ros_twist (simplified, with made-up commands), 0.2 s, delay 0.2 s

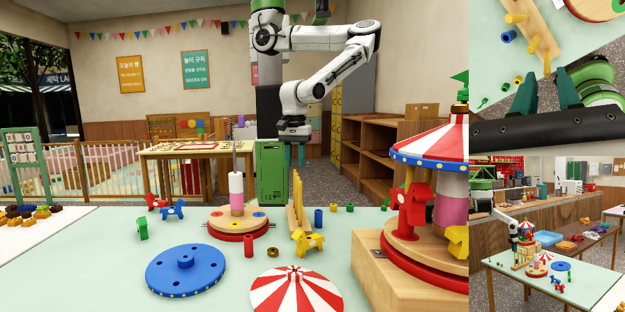R 654 78 188, 0 0 -100, -34 -94 0, 30. Base. Camera 1475 7 382, -97 -15 -20, -15 99 -5

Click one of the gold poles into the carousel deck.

twist: {linear: {x: -0.001, y: 0.002, z: -0.105}, angular: {x: 0.00, y: 0.01, z: 0.00}}
gripper: {position: 0.000}
cmd_vel: {linear: {x: 0.000, y: 0.000}, angular: {z: 0.00}}
